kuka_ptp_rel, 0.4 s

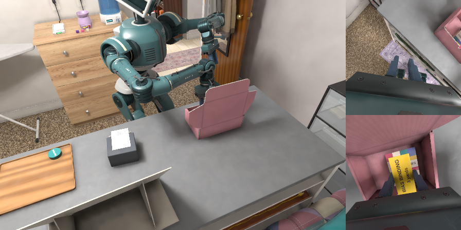R joints 87 25 -84 93 75 -97 99, 508 -98 97, 18 -13 -98, -54 -84 1, 48. L joints 87 59 -71 138 79 -97 76, 372 199 161, 37 0 -93, 0 -100 0, 26. Torso joints 365. Base. Camera 895 -859 805, -47 59 -66, 80 60 -3

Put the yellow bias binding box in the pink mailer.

R: PTP_REL {A1 -4.37, A2 0.27, A3 -3.52, A4 -2.46, A5 -4.24, A6 6.02, A7 -1.73}
R: GRIP(38.3)
L: PTP_REL {A1 0.06, A2 0.10, A3 0.08, A4 0.10, A5 0.11, A6 -0.02, A7 0.02}
